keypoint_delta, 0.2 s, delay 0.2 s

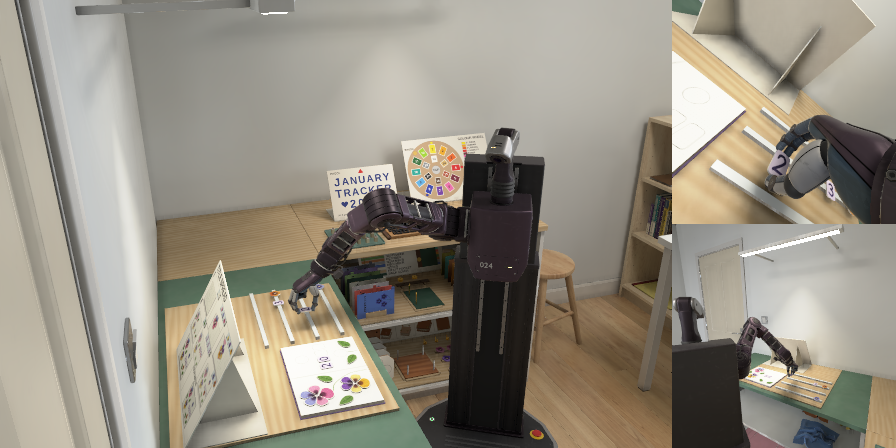R -117 937 1590, 0 100 -5, -97 -2 -23, 31, tips 13 17 104, 20 60 105, 5 61 105, -8 34 53, -18 33 48. Base. Camera 1819, -1 39 92, 100 3 0

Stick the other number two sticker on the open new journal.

R535521392486500496514500501t500504499i500499500m500498499r500500501l500500500 B500500500
